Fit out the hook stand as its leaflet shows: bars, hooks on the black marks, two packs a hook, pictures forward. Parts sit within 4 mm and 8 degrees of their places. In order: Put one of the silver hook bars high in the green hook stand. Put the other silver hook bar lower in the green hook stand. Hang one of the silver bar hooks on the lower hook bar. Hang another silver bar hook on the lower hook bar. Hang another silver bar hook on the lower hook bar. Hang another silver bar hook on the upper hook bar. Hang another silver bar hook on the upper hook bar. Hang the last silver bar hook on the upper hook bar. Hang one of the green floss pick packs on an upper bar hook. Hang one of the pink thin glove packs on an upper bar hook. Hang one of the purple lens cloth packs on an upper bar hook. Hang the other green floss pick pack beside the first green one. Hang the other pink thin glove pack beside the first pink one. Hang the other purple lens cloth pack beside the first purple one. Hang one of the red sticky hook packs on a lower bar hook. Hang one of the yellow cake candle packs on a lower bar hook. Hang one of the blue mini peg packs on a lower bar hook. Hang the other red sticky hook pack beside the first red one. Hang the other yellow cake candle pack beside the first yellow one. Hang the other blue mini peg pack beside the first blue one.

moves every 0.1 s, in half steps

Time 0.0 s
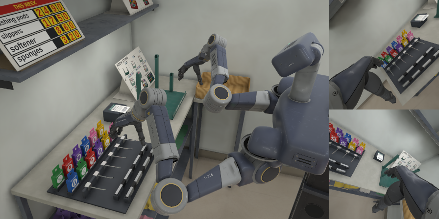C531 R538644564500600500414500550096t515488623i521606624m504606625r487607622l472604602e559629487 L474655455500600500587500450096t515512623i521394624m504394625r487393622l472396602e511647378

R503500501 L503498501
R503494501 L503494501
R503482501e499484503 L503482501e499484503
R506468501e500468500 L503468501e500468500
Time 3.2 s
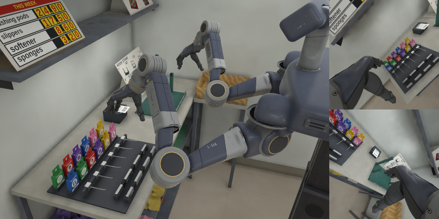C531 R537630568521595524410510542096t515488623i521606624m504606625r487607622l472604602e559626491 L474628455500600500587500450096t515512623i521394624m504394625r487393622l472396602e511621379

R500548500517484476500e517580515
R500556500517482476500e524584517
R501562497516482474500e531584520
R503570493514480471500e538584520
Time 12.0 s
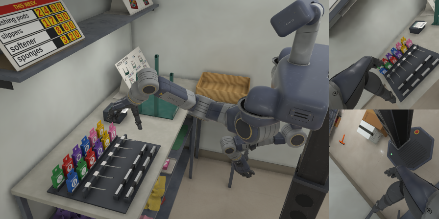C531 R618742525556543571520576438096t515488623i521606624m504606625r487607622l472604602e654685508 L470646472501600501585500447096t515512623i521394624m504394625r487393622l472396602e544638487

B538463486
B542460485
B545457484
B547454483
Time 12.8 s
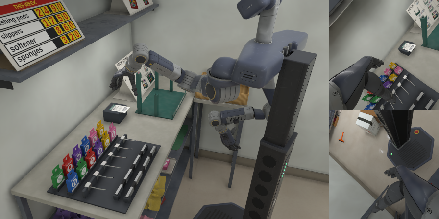C531 R613742580563543565513576436096t515488623i521606624m504606625r487607622l472604602e648685558 L461646542501600500579499439096t515512623i521394624m504394625r487393622l472396602e535638549

B545457484
B542460485
B538463486
B534467487
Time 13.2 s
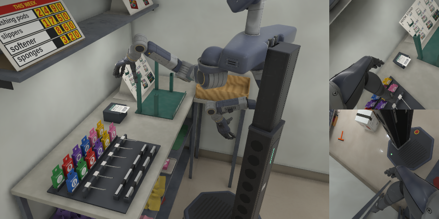C531 R613743606566543562510576436096t515488623i521606624m504606625r487607622l472604602e647685582 L459646575501600500576499435096t515512623i521394624m504394625r487393622l472396602e534638579

B529472489
B524477492
B518483494
B511489496
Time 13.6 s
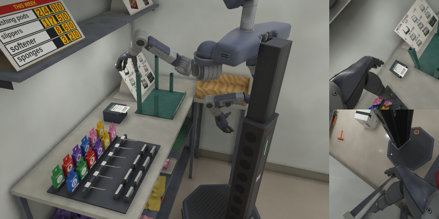C531 R614743621567543560509576435096t515488623i521606624m504606625r487607622l472604602e646685597 L459646595501600500574499433096t515512623i521394624m504394625r487393622l472396602e533638596

B505495498
hold
hold
hold
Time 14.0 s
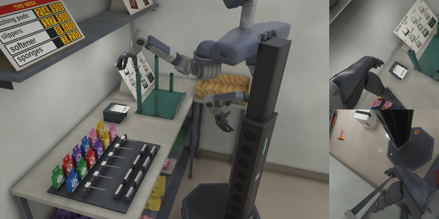C531 R614742622568543560508576436096t515488623i521606624m504606625r487607622l472604602e646685598 L459646596501600500574500433096t515512623i521394624m504394625r487393622l472396602e533638598

hold
hold
hold
hold
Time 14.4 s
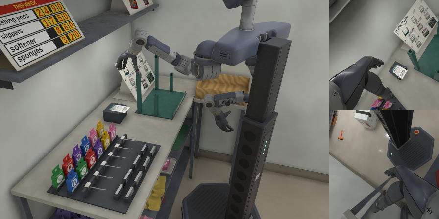C531 R613742622568543560508576435096t515488623i521606624m504606625r487607622l472604602e646685598 L458646597501600500574499433096t515512623i521394624m504394625r487393622l472396602e533638598

hold
E506501
E527504
E557508
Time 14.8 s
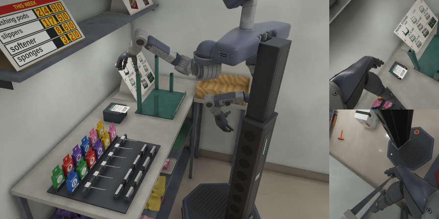C531 R614742622568543560508576436096t515488623i521606624m504606625r487607622l472604602e646685598 L459646596501600500574500433096t515512623i521394624m504394625r487393622l472396602e533638598

E586512
E600514
E594513
E567509
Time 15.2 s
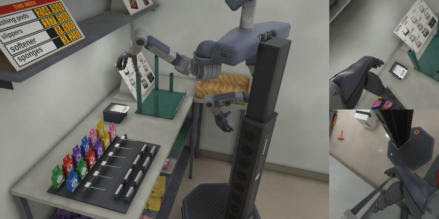C531 R613742622568543560508576436096t515488623i521606624m504606625r487607622l472604602e646685598 L458646596501600500574499433096t515512623i521394624m504394625r487393622l472396602e533638598

hold
hold
hold
hold
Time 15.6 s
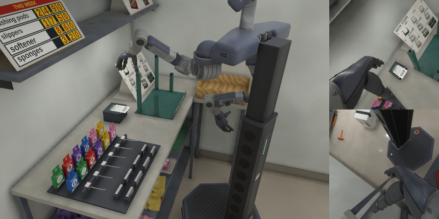C531 R613742622568543560508576436096t515488623i521606624m504606625r487607622l472604602e646685598 L458646596501600500574500433096t515512623i521394624m504394625r487393622l472396602e533638598

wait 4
Li501500500r500511501l500502501
Li502500500m501500500r500542494l502524507
Li502500500m502500500r502563467l506554496
Lr503551448l507561468
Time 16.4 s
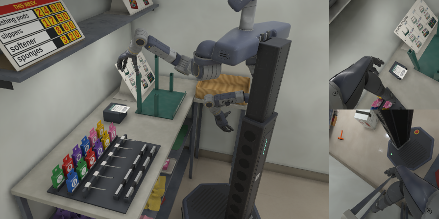C531 R613742622568543560508576436096t515488623i521606624m504606625r487607622l472604602e646685598 L458646596501600500574500433096t515512623i523395624m505394625r488437614l474423609e533638598

Ll504537454
Ll502511463
Ll500500484
Lr500499495l501500495
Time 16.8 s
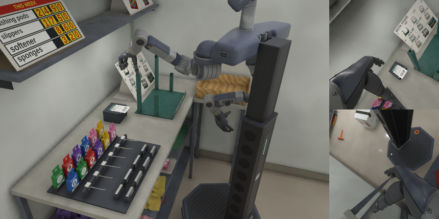C531 R614742622568543560508576436096t515488623i521606624m504606625r487607622l472604602e646685598 L458646596501600500574500433096t515512623i523394624m506394625r490461571l479461562e533638598

L501504489l500500498
L504514476500498500500t500499500i501502501m500501500
L505524457500496500500t500491501i501512501m500509500
L505532439500496500500t500488501i500514501m500512500
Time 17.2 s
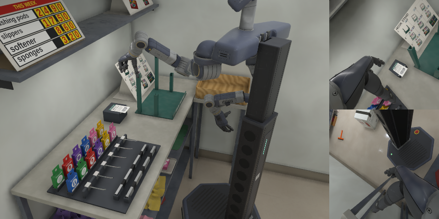C531 R614742622568543560508576436096t515488623i521606624m504606625r487607622l472604602e646685598 L459649591501600500575500434096t515510623i524399626m506396625r490460566l479461560e533640597

L502540423500494500500t500486501i500512500m500512500
L504548412500490500500t500490500i500510499m500512500
L505550410500490500500t500492500i500511500m500512500e485528481
L507550409500490500500t500492500i500512500m500512500
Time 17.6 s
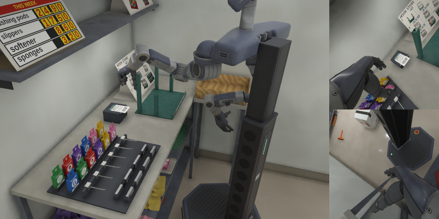C531 R613742622568543560508576436096t515488623i521606624m504606625r487607622l472604602e646685598 L459659573500600500579500439066t515495624i524415625m506413625r490460566l479461560e529647593

L509550411500490500500t500489500i500512500m500512500
L511550410500490500500t500489500i500512500m500512500
L512550412500490500500t500489500i500511500m500512500
L514552412498490501500t500490500i500505500m500505500e478524471
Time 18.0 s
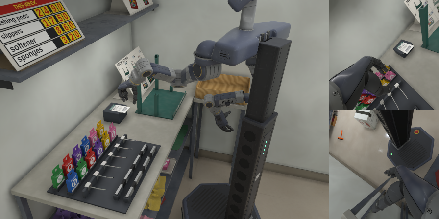C531 R613742622568543560508576436096t515488623i521606624m504606625r487607622l472604602e646685598 L461671553500600501584500445038t515482624i524430625m506428625r490460566l479461560e524654586

L516552411498490501500t500491500i500503500m500505500
L516552413500490500500t500496499i500504499m500504499r500500499
L519554414500490500500t501485496i499510498m500511497r500500497l500499498
L521554416500490500500t500496499i500502499m500502499r500500499l501500500
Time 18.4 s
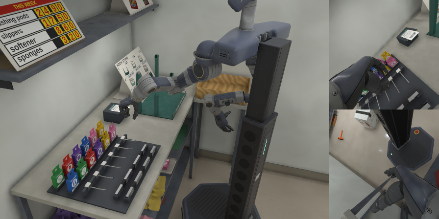C531 R613742622568543560508576436096t515488623i521606624m504606625r487607622l472604602e646685598 L465683534500600501588500452021t515472623i524437625m506435624r490460565l478461559e519660579

L524554417500488500500t501488497i499504499m500504498r500500498l501500498e482522463
L526556419498488501500t499506502i500494501m500495502r500500502l500500501e482520463
L529558420498490501500l500500501e487524460
L529560422500490500500i501495501e488526456
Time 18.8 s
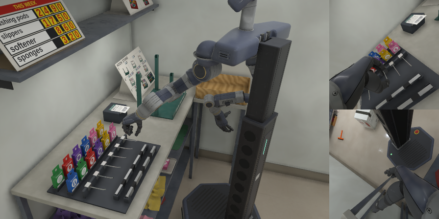C531 R613742622568543560508576436096t515488623i521606624m504606625r487607622l472604602e646685598 L470696516500600500591500460020t515470624i523435625m506434625r490460566l479461559e515666569

L531560423500490500500e492526455
L536562424498490501500e496526455
L536560433498490501500
L535556443500490500500
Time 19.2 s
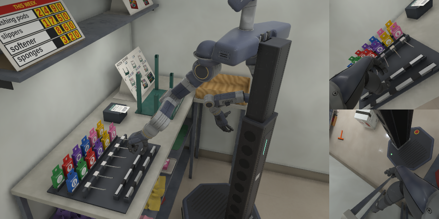C531 R613742622568543560508576436096t515488623i521606624m504606625r487607622l472604602e646685598 L477710499500600500594500467025t515473624i524433625m506433625r490460566l479461560e514671559

L530546457500492500500
L523534471
L514520484498498501500
L507508494
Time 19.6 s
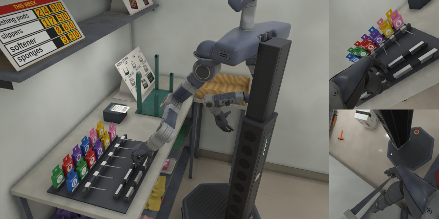C531 R613742622568543560508576436096t515488623i521606624m504606625r487607622l472604602e646685598 L482718492500600500596500471025t515473624i524433625m506433625r490460566l479461560e516674554

hold
hold
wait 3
L502498501
hold
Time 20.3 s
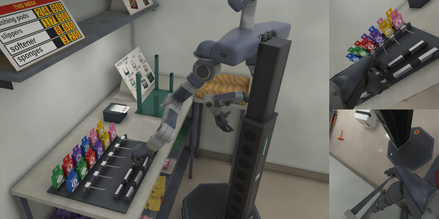C531 R613742622568543560508576436096t515488623i521606624m504606625r487607622l472604602e646685598 L482718492500600500596500471025t515473624i524433625m506433625r490460566l479461560e516674555

hold
L502500499
L502510499
L500522500e499498502
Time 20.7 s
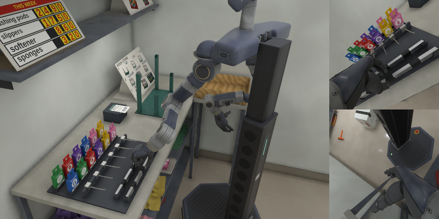C531 R613742622568543560508576436096t515488623i521606624m504606625r487607622l472604602e646685598 L482720492500600500596500471025t515473624i524433625m506433625r490460566l479461560e516675555

L500528500
L502532499500498500500
L502530499
L502524499
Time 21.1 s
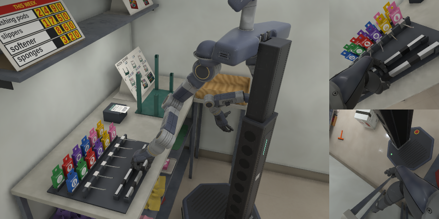C531 R613742622568543560508576436096t515488623i521606624m504606625r487607622l472604602e646685598 L482727492500600500596500472025t515473624i524433625m506433625r490460566l479461560e517675555

L502512499
L502502499
hold
Lt500496500i500503500m500504500
Lt500495500i500504500m500505500
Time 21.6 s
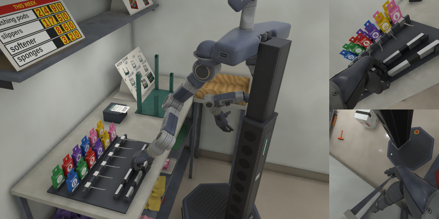C531 R613742622568543560508576436096t515488623i521606624m504606625r487607622l472604602e646685598 L482728492500600500596500472021t515471624i524435625m506435625r490460566l479461560e517675555

Lt500495500m500505500
Lt500496500i500504500m500505500
Lt500496500i500504500m500501499
Lt500496500i500504500m500500499
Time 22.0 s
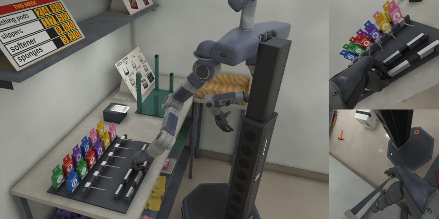C531 R613742622568543560508576436096t515488623i521606624m504606625r487607622l472604602e646685598 L481728492500600500596500472013t515466624i524439625m506438625r490460566l479461560e517675555

Lt500496500i500499500
Lt500496500
Lt500496500
Lt500496500
Lt500497498i499503499m500502499r500500499
Lt501490496i499507498m500506498r500500497l500500498
Lt502483493i498510497m500509496
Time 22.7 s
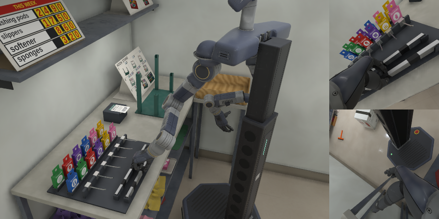C531 R613742622568543560508576436096t515488623i521606624m504606625r487607622l472604602e646685598 L482728492500600500596500472008t515461624i524438625m506438625r490460565l479461559e517675555

Lt502482493i498510497m500509496r500500497l501500497
Lr500500497
Li499509497l501499497
Lr500500497
Lt502483493r500500497l500500498
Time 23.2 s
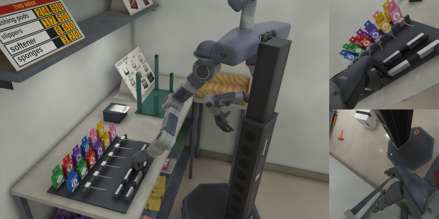C531 R613742622568543560508576436096t515488623i521606624m504606625r487607622l472604602e646685598 L482728492500600500596500472007t515461624i524439625m506439624r491460560l479460555e517675555

Ll500500498
L502496499r500499497l500500498
L502482499
L502462499l500499498
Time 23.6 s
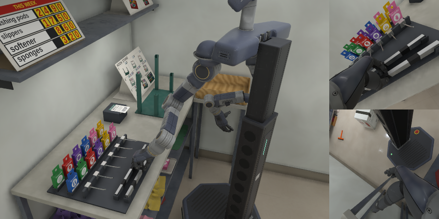C531 R613742622568543560508576436096t515488623i521606624m504606625r487607622l472604602e646685598 L481726492500600500596500471007t515461624i524439625m506439624r491459557l479460553e517675555

L502442501r499499499e485492500
L502426508e480488503
L496416524e483482513
L490412540r500499499l500499499e488478526
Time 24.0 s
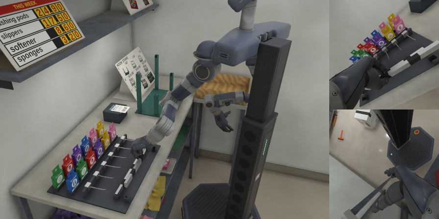C531 R613742622568543560509576436096t515488623i521606624m504606625r487607622l472604602e646685598 L481709496500600500596500472007t515461624i524439625m506438624r490458557l478459551e514672557

L487418559e497474542
L486428572e509472556
L487436582503500503500e521470565
L490444587e532466572
